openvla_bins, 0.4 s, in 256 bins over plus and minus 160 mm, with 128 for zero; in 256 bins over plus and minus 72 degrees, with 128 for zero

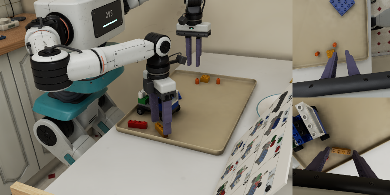R 47 83 985, 6 89 46, 40 40 -83, 74. L 197 -144 1299, 7 89 45, -88 -15 44, 25. Base. Camera 1310, -7 -89 -45

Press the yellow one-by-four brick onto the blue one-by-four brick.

129 134 131 128 128 128 100 128 128 128 128 128 128 50 128 128 128
